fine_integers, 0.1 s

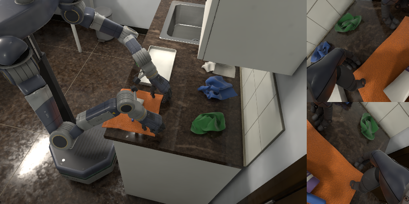R 563 -160 926, -5 -2 -100, 97 24 -5, 41, tips 15 19 124, 24 75 125, 6 75 126, -10 41 66, -21 39 60. L 558 22 927, -6 2 -100, -98 21 6, 41, tips 15 -19 124, 21 -75 125, 4 -75 125, -13 -76 122, -27 -78 110. Base. Camera 658 -655 1761, -11 61 -79, 97 23 3
56321,-15990,92646,-19132,-24506,698,4147,1465,1888,12445,2380,7536,12530,639,7533,12553,-1011,4065,6599,-2108,3935,5969,55758,2155,92653,19500,-24190,-723,4126,1469,-1887,12417,2087,-7499,12520,375,-7528,12535,-1281,-7565,12168,-2737,-7755,10951,0,0,0

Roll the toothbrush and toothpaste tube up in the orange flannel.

56208,-16021,92673,-19133,-24508,696,3858,1465,2188,12445,2380,7436,12530,639,7333,12553,-1015,4066,6589,-2162,3916,5912,55644,2120,92686,19497,-24191,-716,3933,1469,-2087,12417,2087,-7399,12520,375,-7428,12535,-1281,-6965,12168,-2737,-7155,10951,-15,2,-1
